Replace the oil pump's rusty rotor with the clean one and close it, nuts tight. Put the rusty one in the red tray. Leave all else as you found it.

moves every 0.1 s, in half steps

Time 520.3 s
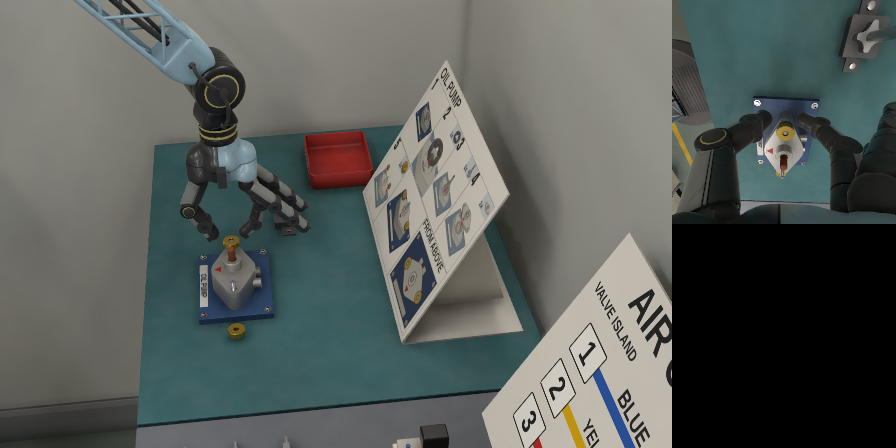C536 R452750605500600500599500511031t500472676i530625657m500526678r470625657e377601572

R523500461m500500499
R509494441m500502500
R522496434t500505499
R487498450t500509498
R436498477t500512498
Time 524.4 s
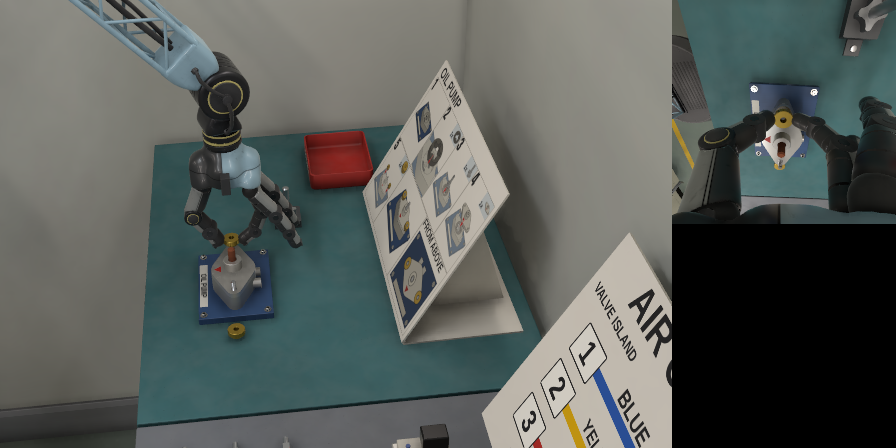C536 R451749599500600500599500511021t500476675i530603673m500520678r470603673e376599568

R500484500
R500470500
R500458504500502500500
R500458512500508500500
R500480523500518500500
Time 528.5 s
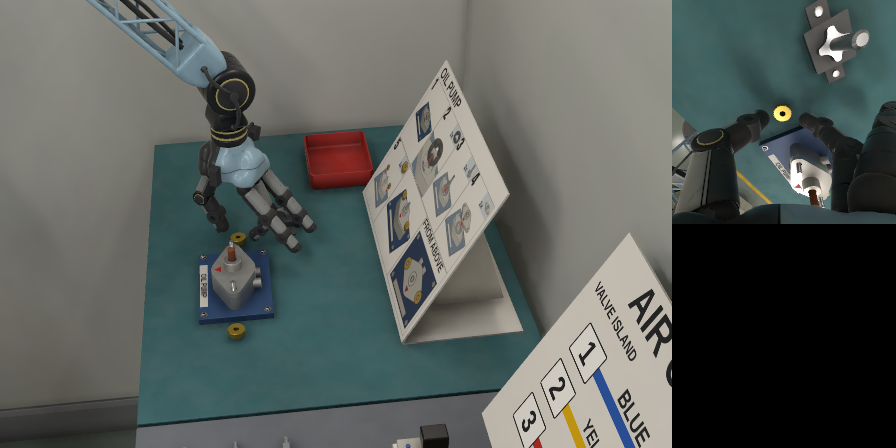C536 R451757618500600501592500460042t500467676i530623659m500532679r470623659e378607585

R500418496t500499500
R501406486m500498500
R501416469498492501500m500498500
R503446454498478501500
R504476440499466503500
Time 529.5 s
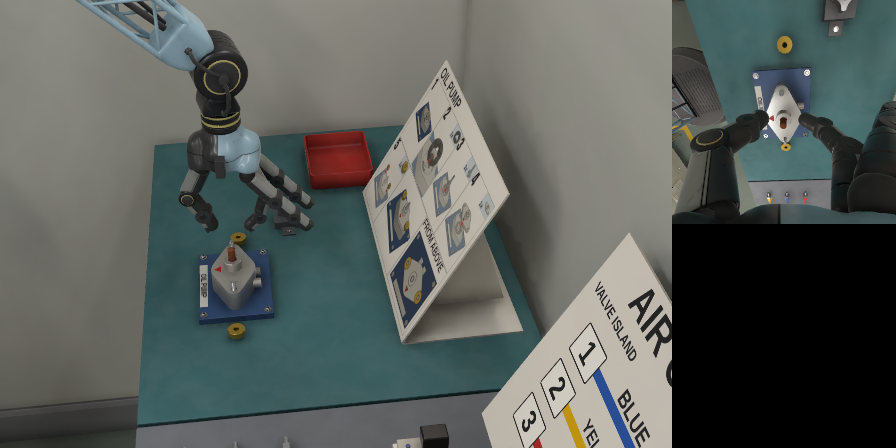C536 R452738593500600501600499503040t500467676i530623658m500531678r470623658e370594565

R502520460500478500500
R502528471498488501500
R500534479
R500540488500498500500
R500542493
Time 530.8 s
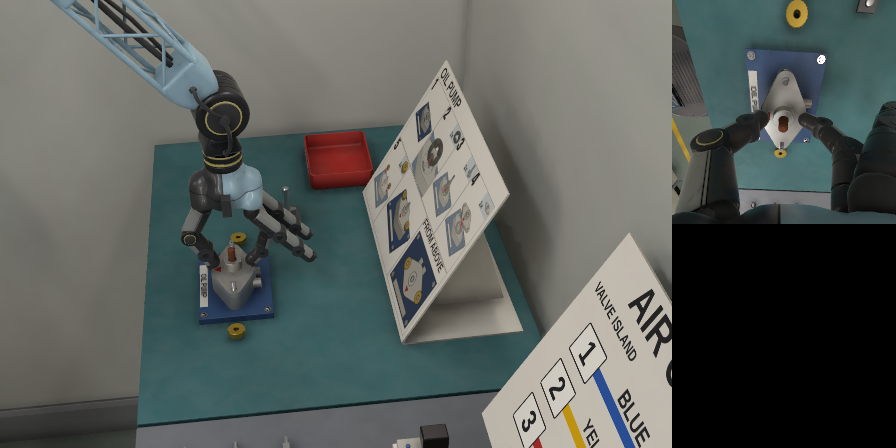C536 R452751587500600500599500511040t500467676i530623658m500530678r470623658e377598563

Rt500505500m500495500
Rm500494500
Rt500505500m500494500
Rt500505500m500494500
Rt500505500m500494500
Rt500502499m500495498
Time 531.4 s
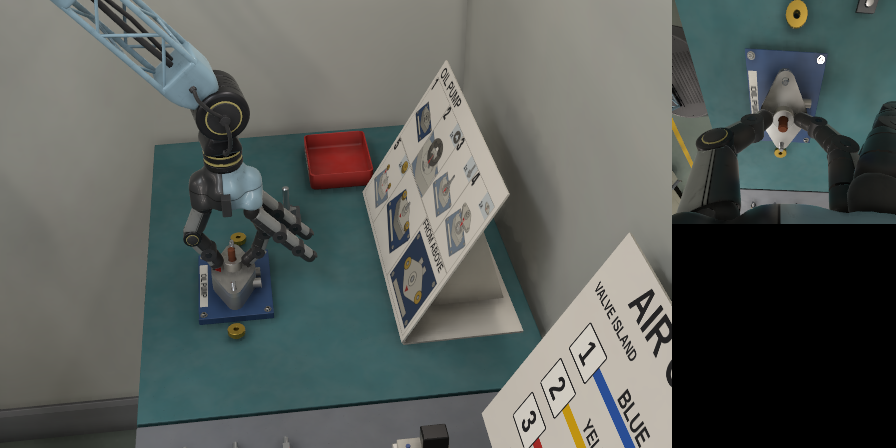C536 R452751587500600500599500511027t500473676i530623658m500523679r470623658e377598563

Rt500508497i500498501m500486495r500498501
Rt500513495i500494505m500478491r500494505
Rt500515494i500491507m500477490r500491507
R500494500t500516495i500493505m500476491r500493505
R498482501t500515495i500495503r500495503
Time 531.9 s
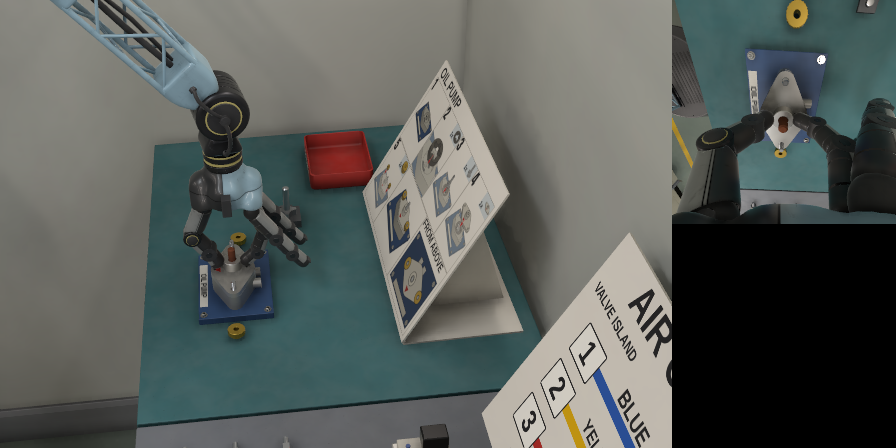C536 R452751587500600500599500511024t500474675i530611668m500521678r470611668e377598563

R498466501i500498501r500498501
R500452500m500476490
R500444500
R501440502
R501440497
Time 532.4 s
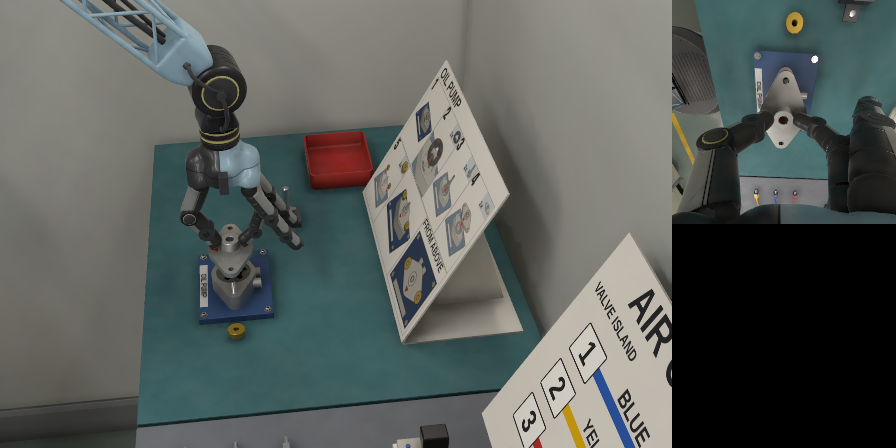C536 R452739587500600500599500511024t500474675i530603673m500522678r470603673e371593561

R504442491
R506456471
R510478446
R514500417
R517514402
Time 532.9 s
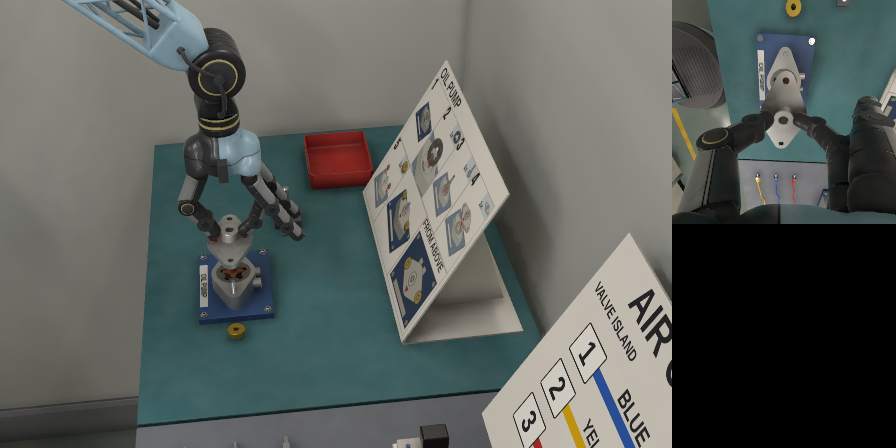C536 R454731577500600500599500511024t500474675i530603673m500522678r470603673e367590556

R517518395
R519518394
R519518394
R520520396
R517526407e523516452
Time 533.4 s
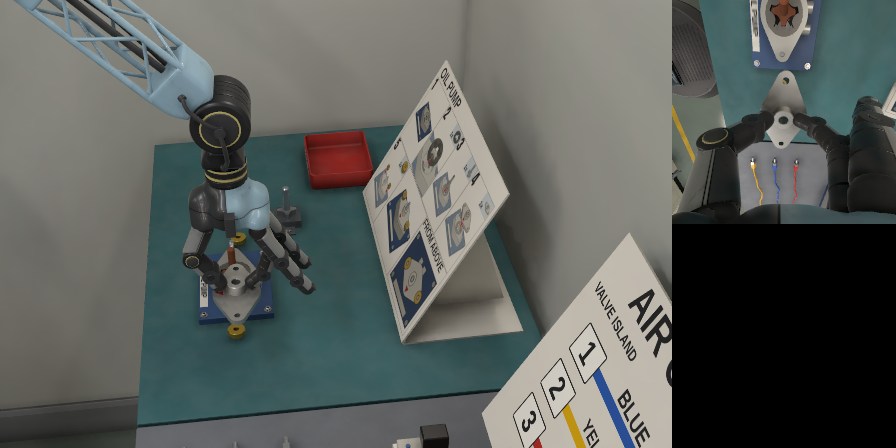C536 R458736550500600500599500511024t500474675i530603673m500522678r470603673e371592545

R513534423e526520457
R509542444e527522470
R504544463e526522485
R503548477
R502550487
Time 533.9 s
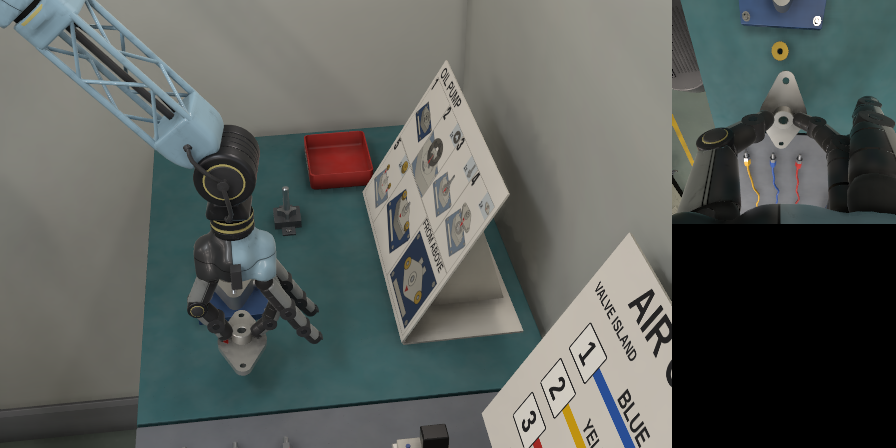C536 R460746536500600500599500511024t500474675i530603673m500522678r470603673e378598537

R500554496
R499552498
R497548499
R500538500
R498526501
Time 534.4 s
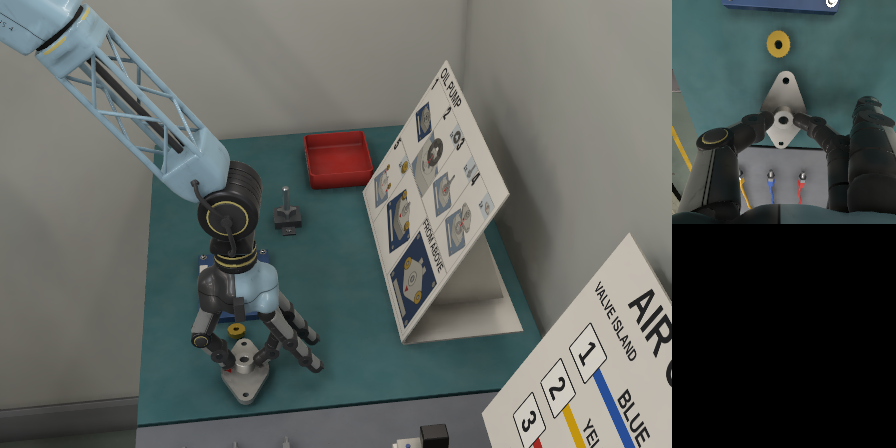C536 R460759536500600500599500511024t500474675i530603673m500522678r470603673e385604537

hold
hold
R500502500t500511496i500504498m500482493r500504498
Rt500504499i500501499m500494498r500501499
Rt500499500i500499500m500501500r500499500
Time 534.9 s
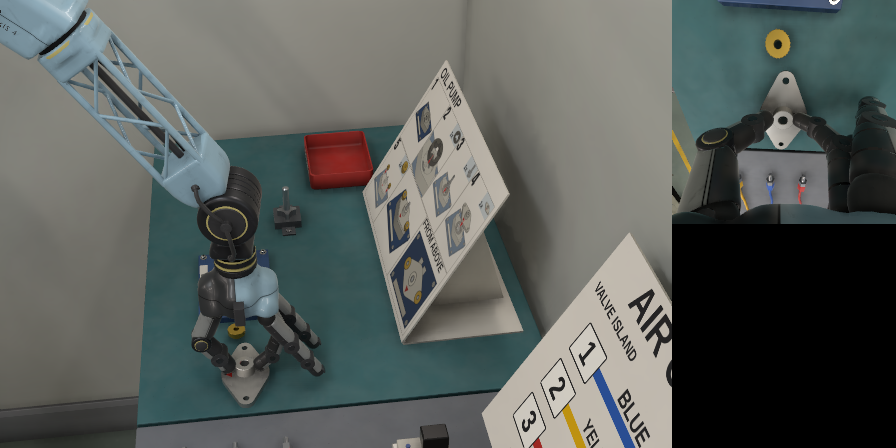C536 R460760536500600500599500511025t500474675i530604673m500522678r470604673e385604537

Ri500499501r500499501
Ri500496502m500501500r500496502
Rt500499500i500497502m500501500r500497502
Rt500497500i500501500m500504500r500501500
Rt500493500i500510494m500509500r500510494
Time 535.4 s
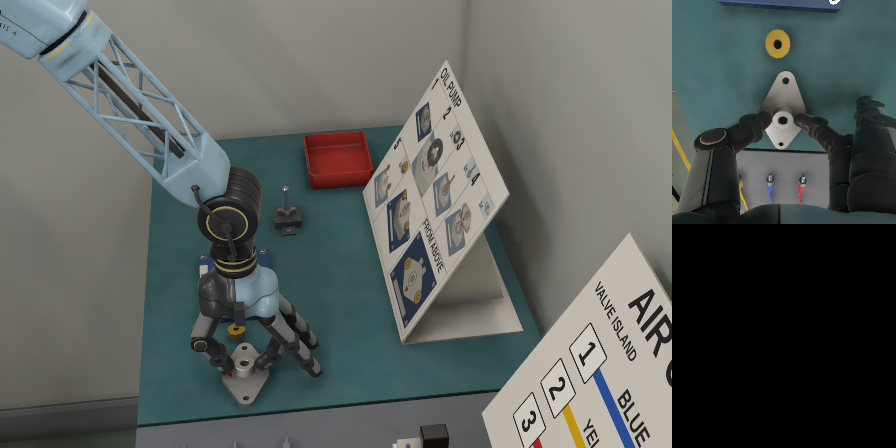C536 R461761536500600500599500511030t500471676i530603673m500524678r470603673e385604537

Rt500492500i500512492m500510500r500512492
Rt500493500i500516488m500509501r500516488
R500498500t500495500i500512491m500507501r500512491
R500484500t500500501i500508494m500505501r500508494
R501466502t500503500i500505496m500503501r500505496
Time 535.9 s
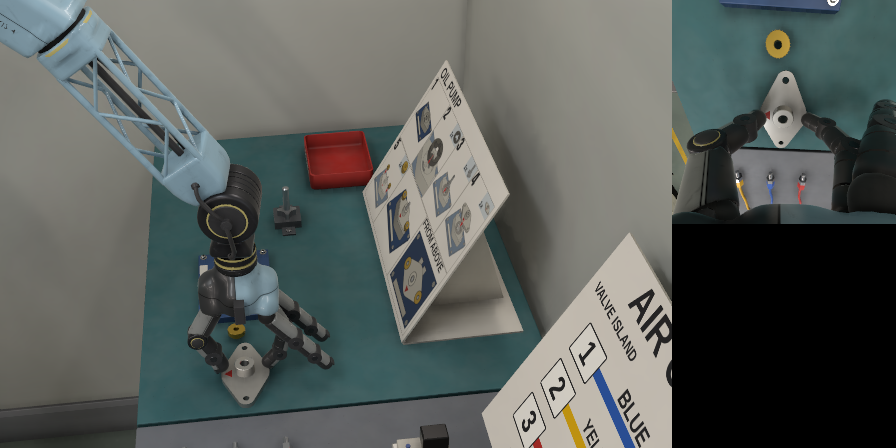C536 R461759536500600500599500511048t500464676i530618663m500535678r470618663e385604537

R498442508502504499500i500505495m500497500r500505495
R497430518502510499500t500503500i500505495m500496500r500505495
R492434535503528494500i500505496r500505496
R491448547506546490500i500503497r500503497
R487458556508554486500m500499500
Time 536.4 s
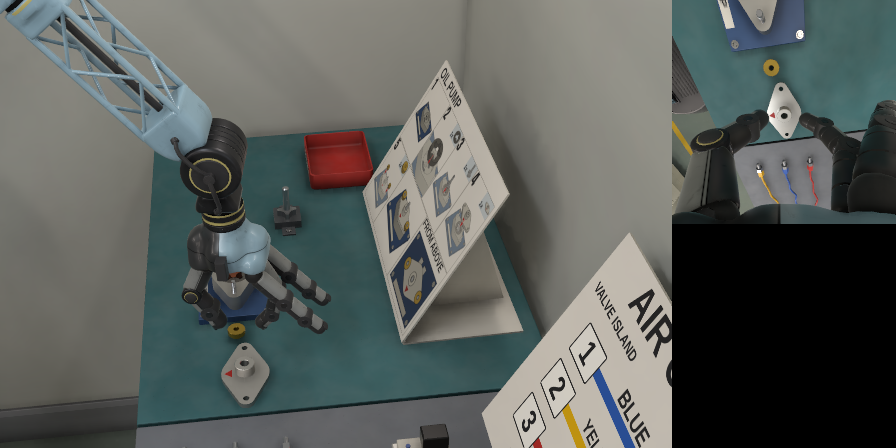C536 R459744543506600503599494488041t500467676i530619662m500531678r470619662e375595541

R487462561508556486500i500505496r500505496
R486466566508556486500i500503497r500503497
R484472572508556486500
R484480572510554485500i500505496r500505496
R484484572512554486500i500507494r500507494
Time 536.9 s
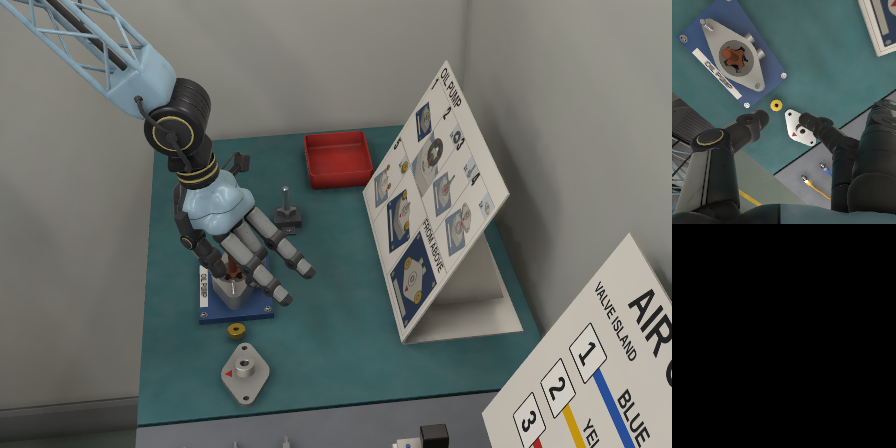C536 R456737561521598504580486442040t500467676i530619662m500531678r470619662e363587554

R484492567517552485500
R483498566523550484500
R484504567525548483500
R484506567527546482500
R485508565524542486500
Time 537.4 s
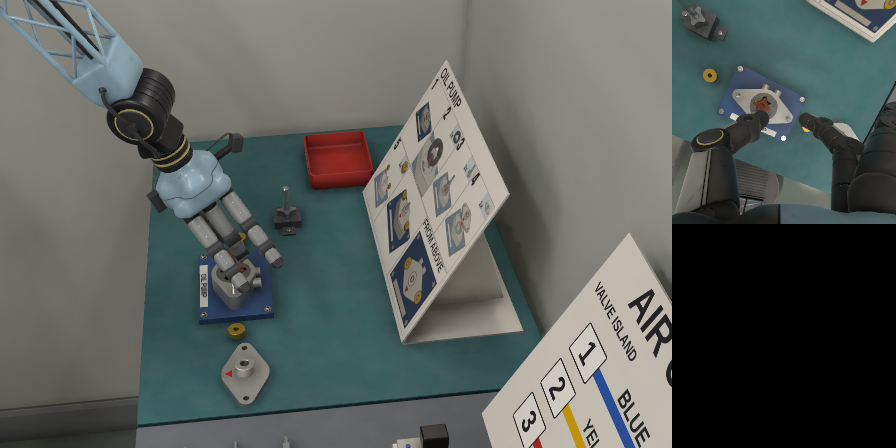C536 R452737579538592511545492411040t500467676i530625657m500531678r470625657e356584560

R486508555521538488500
R490508543516528491500
R492506530509518492500
R498502513507508496500
R500500504503502498500
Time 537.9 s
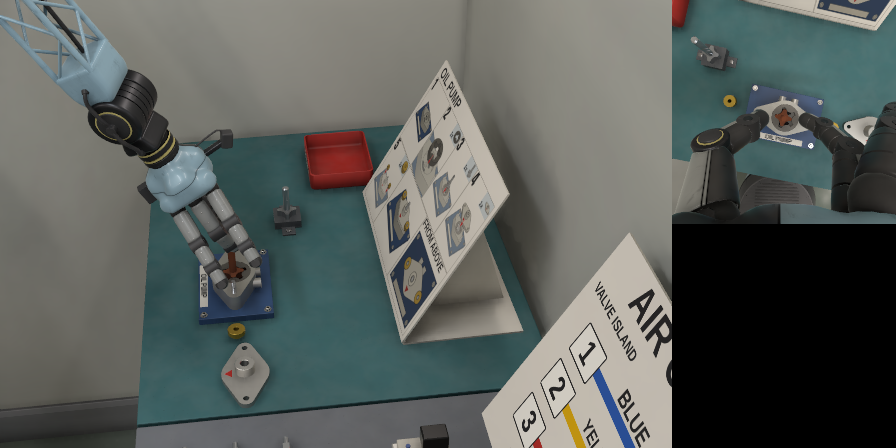C536 R451738587545588513527500404040t500467676i530625657m500531678r470625657e355583562

R501500497
hold
hold
hold
hold
hold
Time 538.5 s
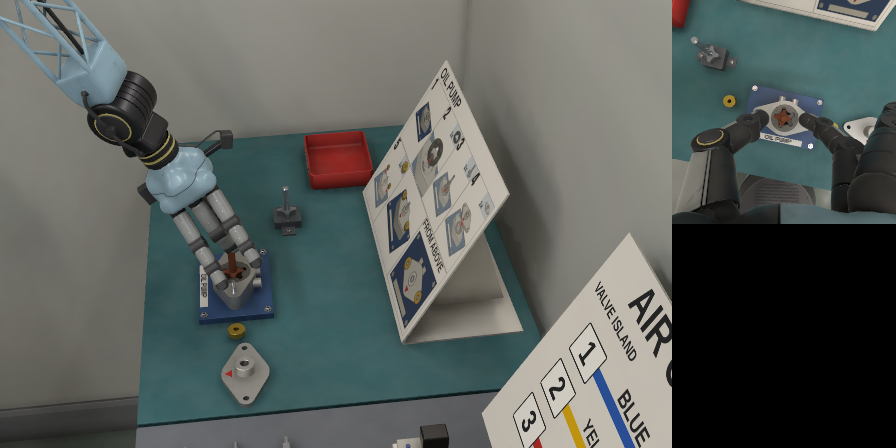C536 R451738587546588513528500404040t500467676i530625657m500531678r470625657e355583561

R500510500t500504500m500496500
R500522500t500505500m500494500
R499534498t500505500
R499538498t500505500m500494500
R501532497t500505500m500495500
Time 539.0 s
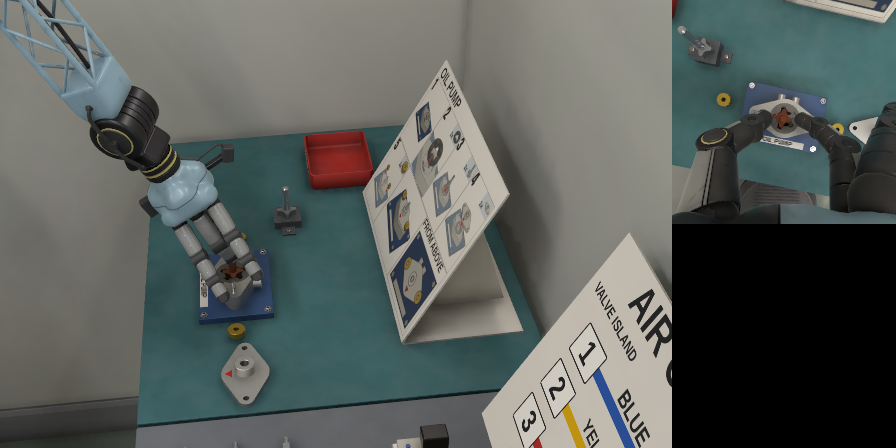C536 R451745586545588513528500404028t500473676i530625657m500524678r470625657e360586559

R500524500t500504499i500499500m500493498r500499500
R499512503t500501500i500500499m500498500r500500499
Rt500503499i500500499m500496499r500500499
Rt500501501i500503497m500501501r500503497
Rt500501500i500503497r500503497
Ri500505495m500499500r500505495
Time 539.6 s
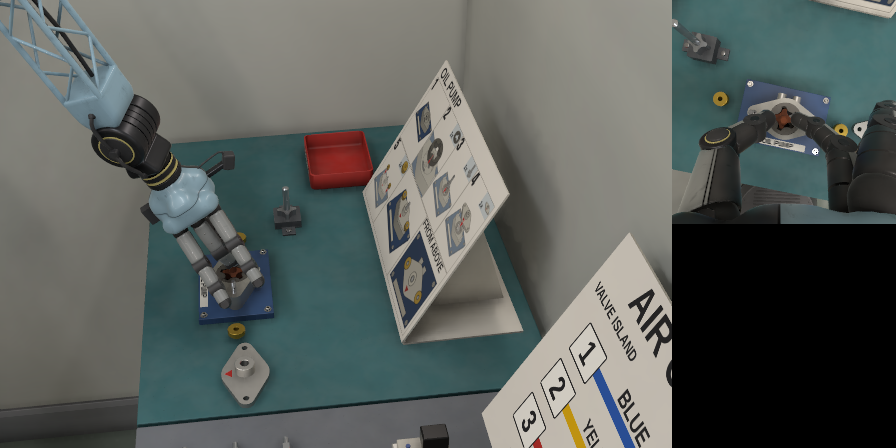C536 R451747586546588513528500404020t500477676i530619662m500520678r470619662e363588558

Rt500504500m500495500
Rt500505500
Rm500495500
Rt500505500m500495500
Rt500505500m500495500
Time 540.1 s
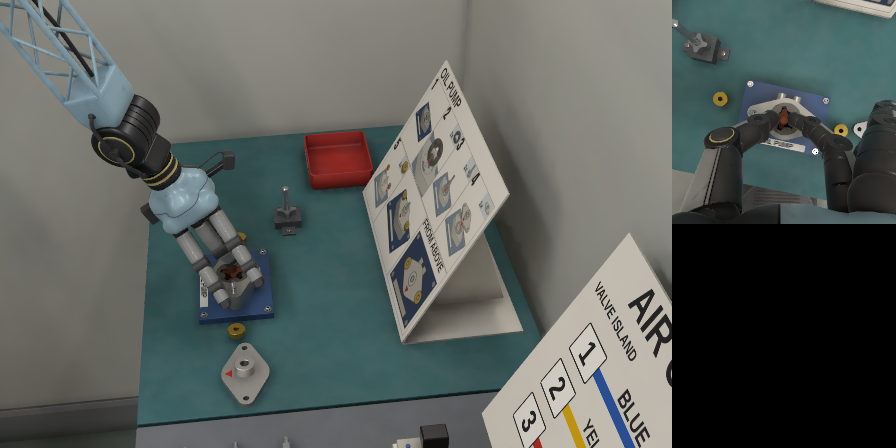C536 R451747586546588513528500404009t500482676i530619662m500514678r470619662e363588558

Rt500502500m500500499
Rt500502499i500505496m500495498r500505496
Rt500505497i500502499m500490495r500502499
Rt500508496i500497503m500485494r500497503
R500498500i500492506m500487495r500492506
R502486499i500492506r500492506
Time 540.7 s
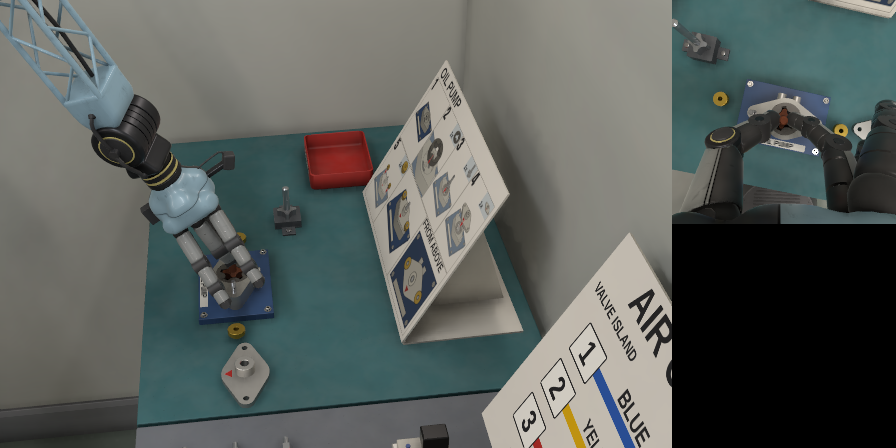C536 R451747586545588513528500404007t500483675i530617663m500513678r470617663e363588558

R500472500i500492506r500492506
R500454500i500492505r500492505
R501440502i500492505m500487495r500492505
R504432507
R506434518i500494503r500494503
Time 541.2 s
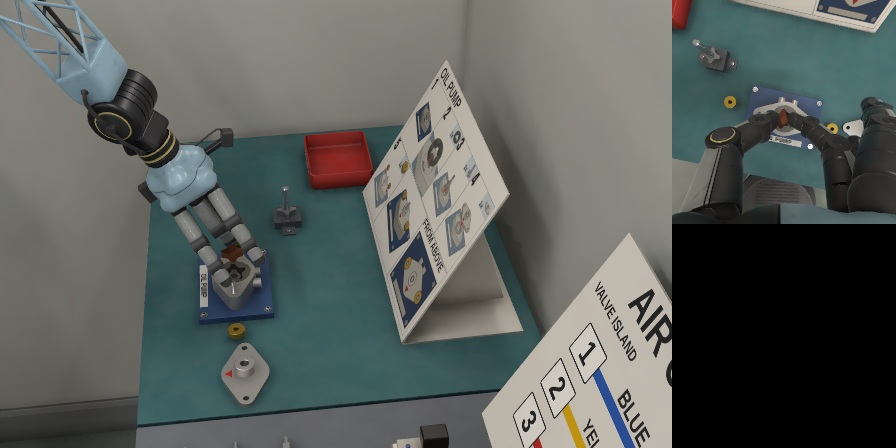C536 R451735587546588513528500404007t500483675i530606671m500513678r470605671e353582562

R514452536498502501500e461492553
R521472552498504504500i500495503r500495503e482504560
R527486570498504504500i500495503r500495502e498514564
R533494585498506504500e507524568
R536498597498506504500i500498501r500497501e512530579
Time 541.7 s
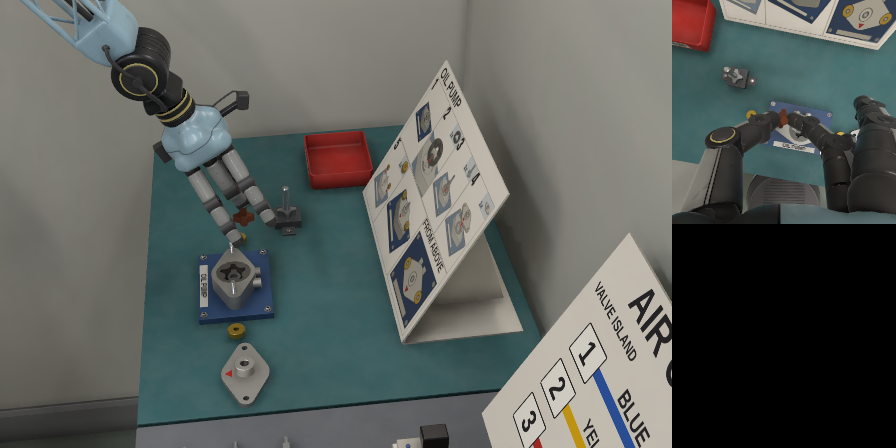C536 R457728601543589512525500403007t500483675i530598675m500513678r470597675e349584576

R539500602498506504500r500497501e511536586
R538498605499506503500e510540584
R539498602499506503500e510544580
R539500602499506503500e512546576
R539500602499504503500e516548574
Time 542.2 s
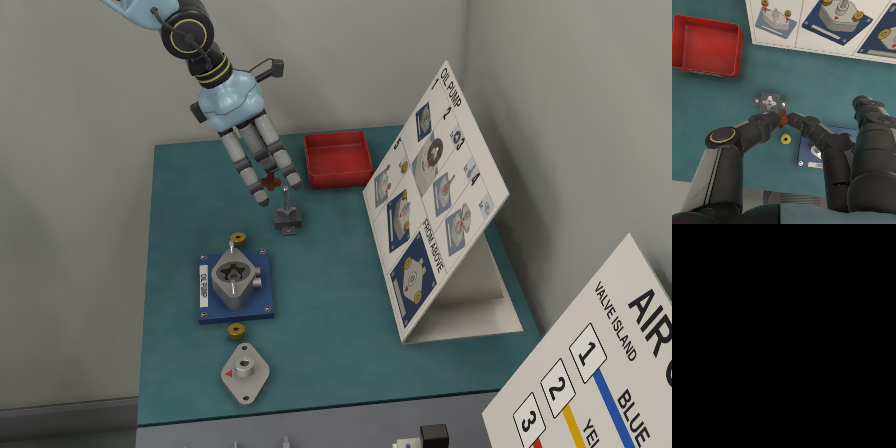C536 R467728627540591508519500402007t500483675i530598676m500513678r470595676e352594597

R539500602499504503500
R539498602499506503500
R537500603500506504500
R537500603500504504500
R538502601499504503500
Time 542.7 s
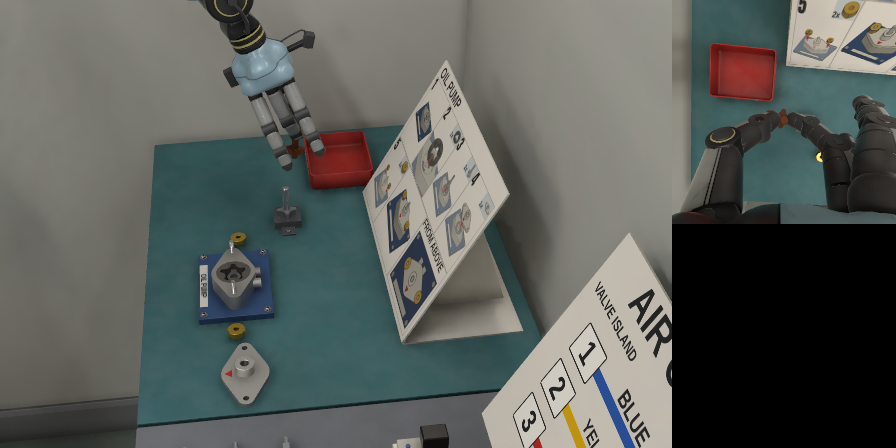C536 R477728653536593505515500401007t500483675i530598676m500513678r470595676e358609614

R538508601499506503500
R533522592499506503500
R527542565
R517552537
R506546515502500499500
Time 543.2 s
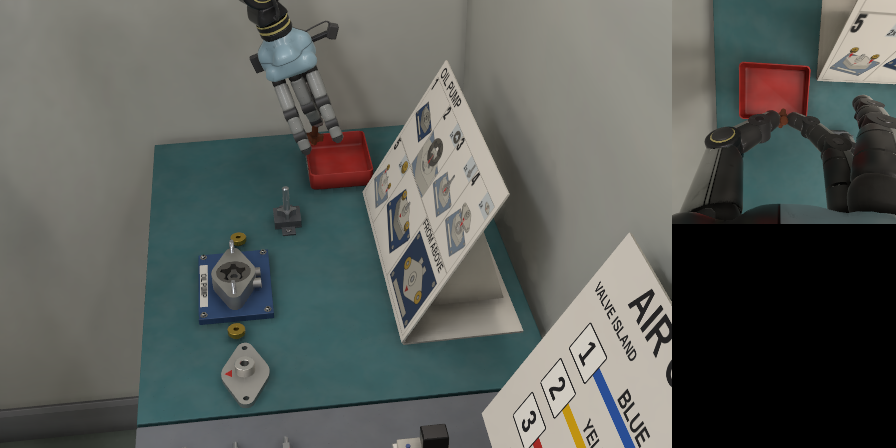C536 R485735673534594503511499401007t500483675i530598676m500513678r470595676e365627626

R501530502
R499512498
R499502498
hold
hold
hold
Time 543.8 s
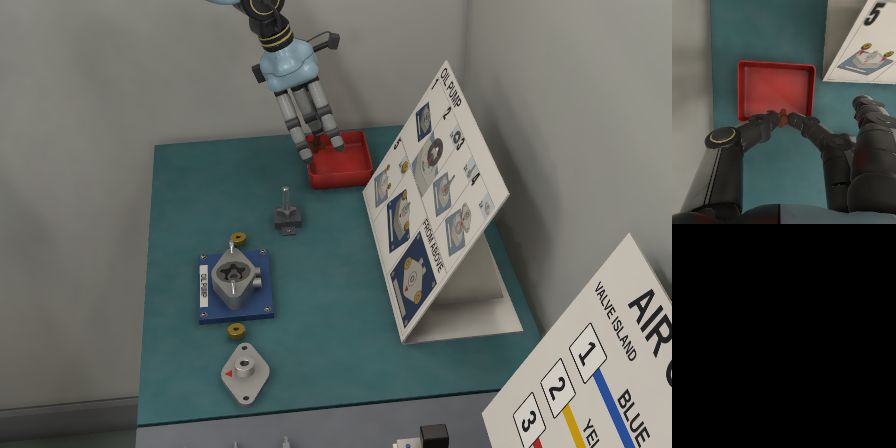C536 R485739673534594503511500401007t500483675i530598676m500513678r470595676e366629626

hold
hold
R501514502501500502500
R504530502500500504500
R506542503501500506500
R505540504501500506500
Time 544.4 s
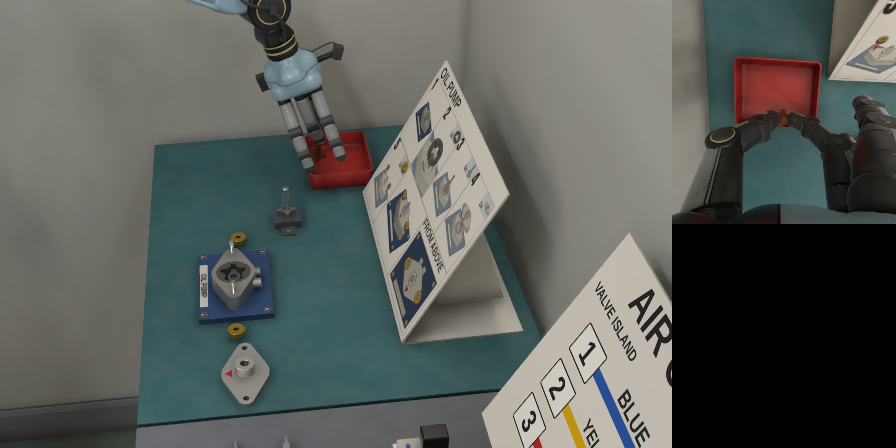C536 R486746674531595504511500401007t500483675i530598676m500513678r470595676e368632627

R503532501
R503528501
R511518503
R519510501
R526510501
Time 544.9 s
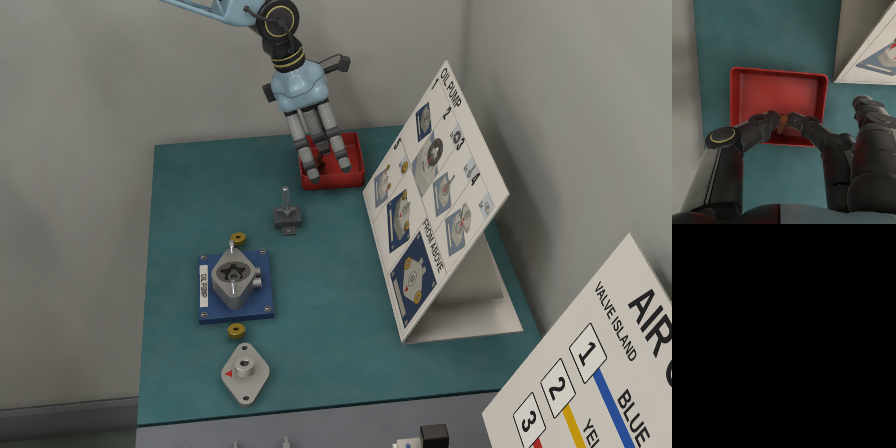C536 R488751674530595504511501401006t500483675i530598676m500513678r470595676e372637627

R530512503
R530514503
R528514504
R527516503
R526520501
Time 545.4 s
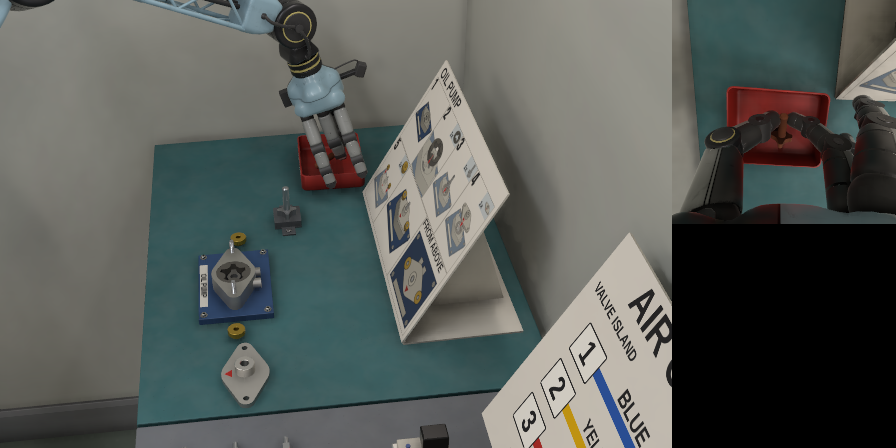C536 R496755675530595504511500401006t500483675i530598676m500513678r470595676e378645627

R523520500
R517516502
R508510502
R503504501
hold
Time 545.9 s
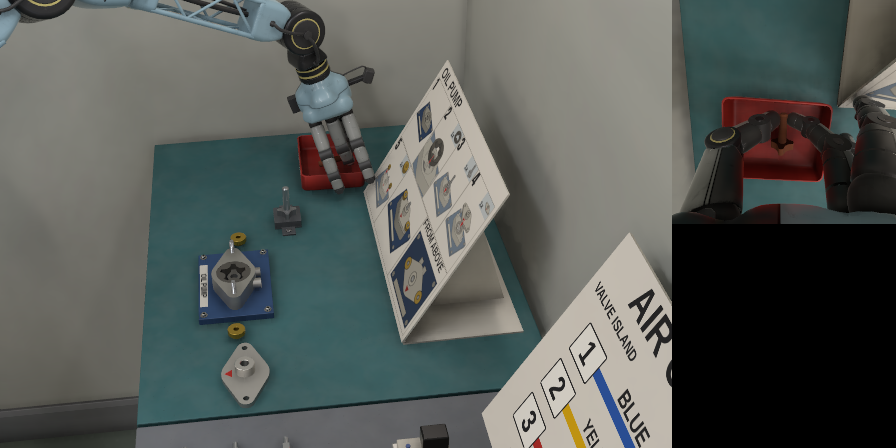C536 R499758676530595504511501401006t500483675i530598675m500513678r470595676e381650626

hold
Rt500503499m500493498
Rt500501500m500499500
Rt500499500m500501500
hold
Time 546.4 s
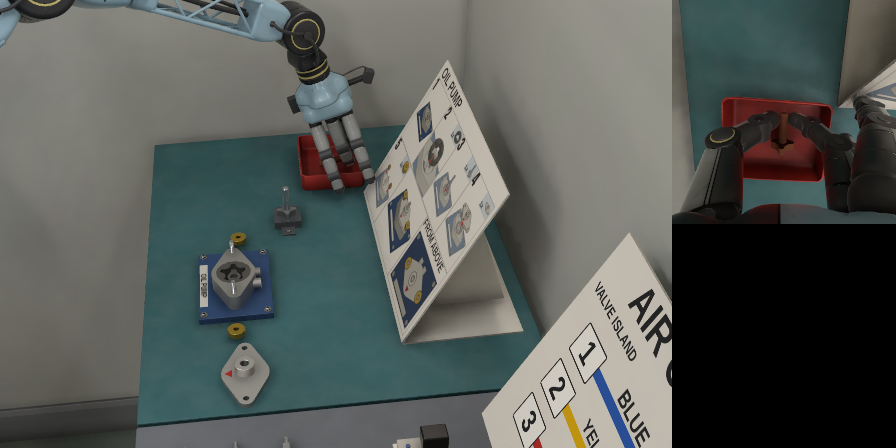C536 R499758676531595504511500401010t500482675i530598675m500515678r470595676e381650626

Rt500499499m500500499
Rt500499500m500501500
Rt500495500i500502499m500505500r500502499
Rt500494501i500512493m500507500r500515492
R502500499t500495501i500515491m500505500r500520489
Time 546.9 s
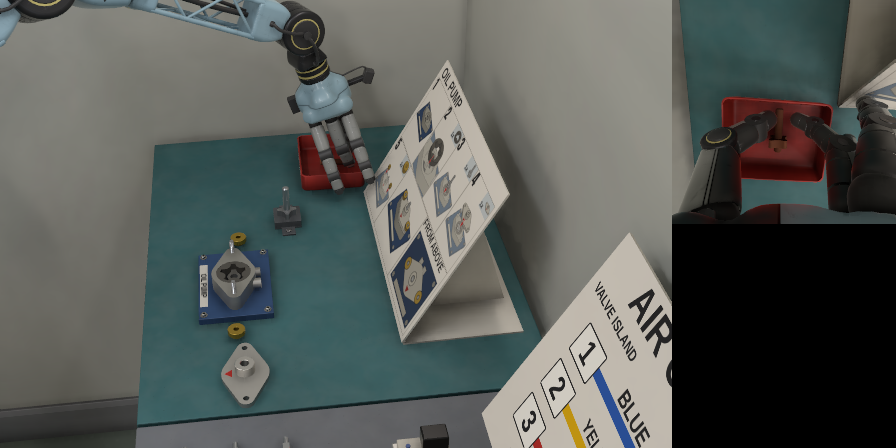C536 R499758676531595504511501401019t500477676i530604672m500520678r470602672e381650626

Rt500498500i500522484r500517490
R500492500i500514489r500514490
R500478500i500511491r500511491
R500454500r500509493
R500432500
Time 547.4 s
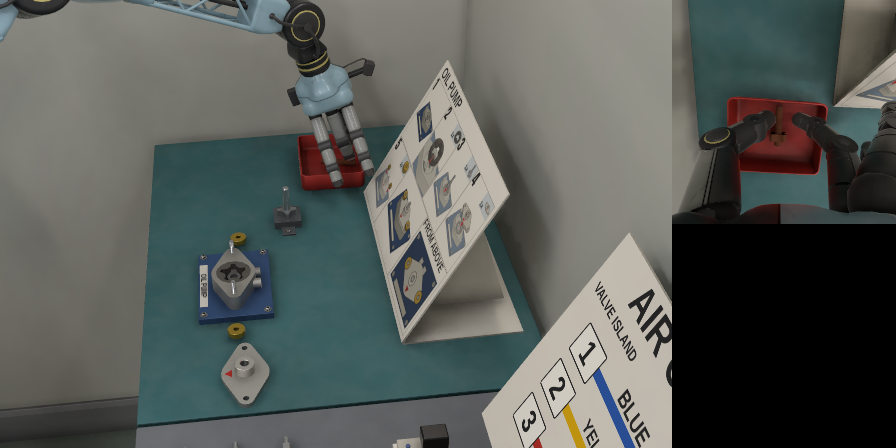C536 R499752676531595504511501401021t500476675i530623658m500521678r470623658e380648626

R494418490499498498500r500503498
R479416468500496496500i500501499
R466436446500492493500
R453466428500488493500
R447494418499486491500
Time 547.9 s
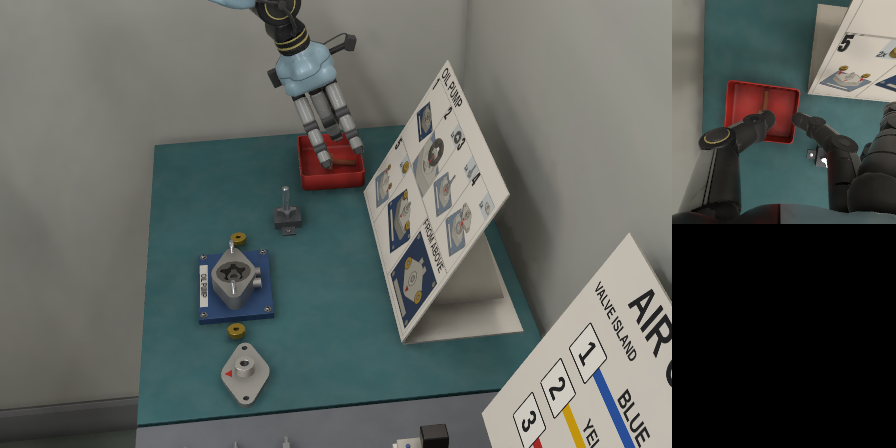C536 R491737664535593507518500402021t500476675i530625657m500521678r470625657e371628620

R443502411499486491500
R438498406499486491500
R439500404499484491500
R441504407498484489500
R447506418499486491500
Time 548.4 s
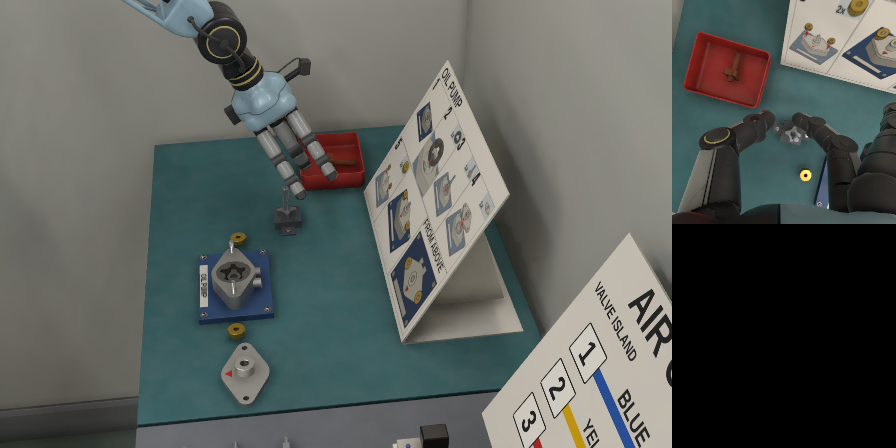C536 R476738641543589512531497405021t500476675i530625657m500521678r470625657e362606606

R457508435499490494500
R474514460498494497500
R486520480
R494514494
hold
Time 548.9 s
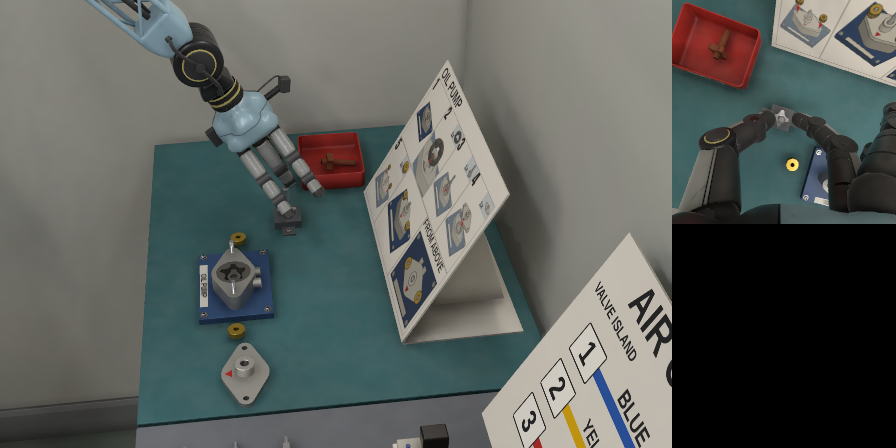C536 R471741634545588513535496406021t500476675i530625657m500521678r470625657e361600599

hold
hold
hold
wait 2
R500510500
R498522501
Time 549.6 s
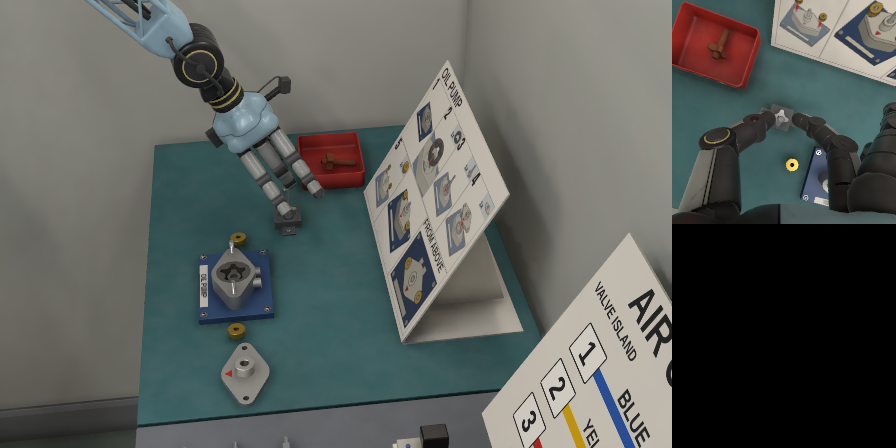C536 R471742634545588513535496406021t500476675i530625657m500521678r470625657e361601599

R498534501
R498538501
R498534501
R499524503
hold
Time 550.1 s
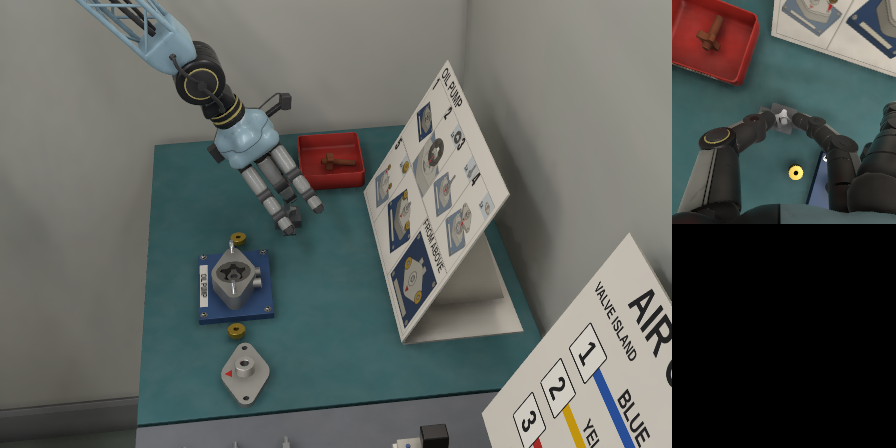C536 R471750634545588513535496406021t500476675i530625657m500521678r470625657e365605601

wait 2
R499500498t500501500m500498500
Rt500504500m500495500
Rm500495500
Rt500504501m500495500
Rt500504501m500495500
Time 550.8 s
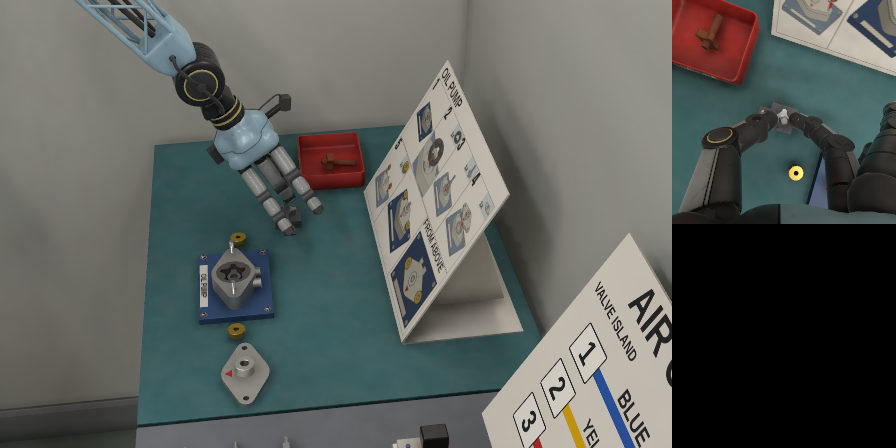C536 R470750634545588513535496406013t500480676i530625657m500516678r470625657e365605601

Rt500504500m500495500
Rt500506500m500494500
Rt500503499m500495498
Rt500508497i500495504m500487494r500497503
Rt500513494i500493506m500479490r500493506
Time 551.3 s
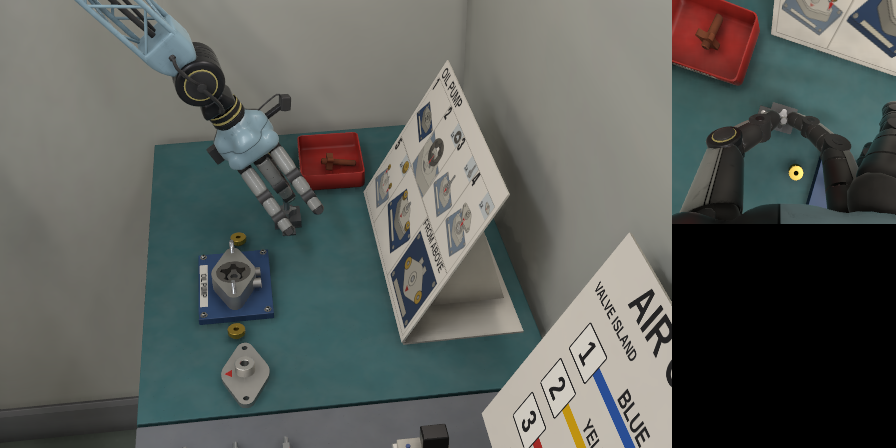C536 R470750634545588513535496406007t500483676i530622659m500513678r470624658e365605601

R500498500t500514493i500492506m500478489r500491508
R500486500t500515493i500492506m500477489r500492506
R500468500t500514494i500492506r500492506
R500444500i500492505r500493505
R499428494i500492505r500497502
